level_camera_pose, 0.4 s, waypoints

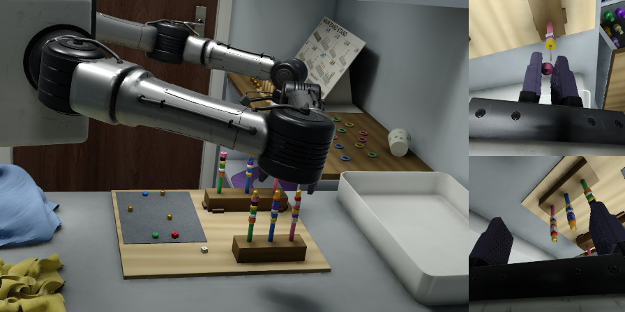R 176 584 1273, 1 100 0, -93 1 37, 94. L 185 628 1602, -1 100 -1, 22 1 98, 15. Base. Camera 831, 4 39 92, 99 -11 0
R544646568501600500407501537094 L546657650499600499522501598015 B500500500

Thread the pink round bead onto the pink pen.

L548658652500600500523500597009
